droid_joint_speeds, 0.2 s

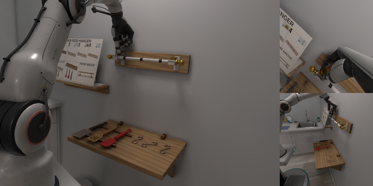R joints -31 26 49 -28 80 -14, 675 372 463, 1 0 -100, 92 38 1, 0, tips 10 51 177, 36 82 179, 9 63 98, -14 59 88, -30 58 79. Torso joints 574. Base. Camera -42 -453 448, 73 65 -20, 67 -74 7

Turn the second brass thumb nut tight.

[0.00, 0.00, 0.00, 0.00, 0.00, 0.00, 1.00, 0.011, 0.000, -0.005, -0.015, 0.004, -0.001, 0.000, 0.000, 0.000, 0.000, 0.000, 0.000, 0.000, 0.000, 0.000, 0.000, 0.000, 0.000, 0.00]
